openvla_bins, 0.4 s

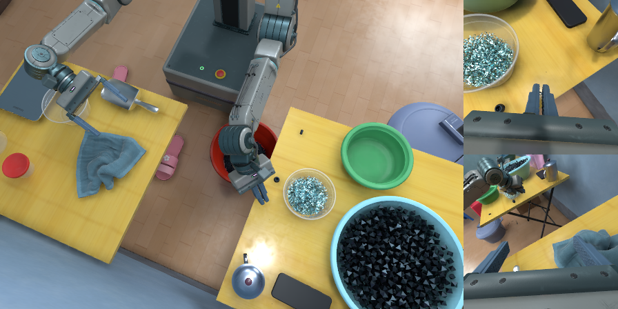R -335 -107 860, 74 61 28, -65 76 4, 110. L 87 123 875, 36 75 55, -85 51 -14, 4. Camera 919, -3 -31 -95

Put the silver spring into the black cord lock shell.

128 128 128 128 128 128 255 139 109 134 126 118 96 12
